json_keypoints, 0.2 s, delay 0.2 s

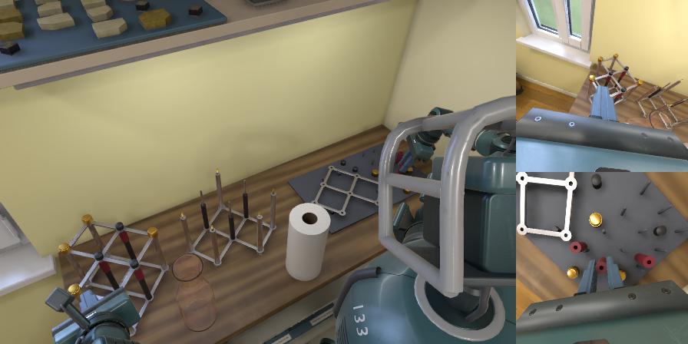R 182 -729 62, 26 13 -96, 44 -90 0, 18. L 538 205 317, 82 -30 -49, -34 -94 1, 0. Base. Camera 123 308 906, 38 -62 -69, -85 -52 -1
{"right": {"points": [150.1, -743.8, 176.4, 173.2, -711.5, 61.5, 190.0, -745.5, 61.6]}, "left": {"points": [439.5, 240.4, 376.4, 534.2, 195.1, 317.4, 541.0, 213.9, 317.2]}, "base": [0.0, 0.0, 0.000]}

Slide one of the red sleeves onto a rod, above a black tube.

{"right": {"points": [179.8, -699.7, 237.7, 204.5, -670.9, 122.8, 217.8, -697.8, 122.9]}, "left": {"points": [439.3, 240.8, 376.4, 534.0, 195.5, 317.4, 540.8, 214.3, 317.2]}}
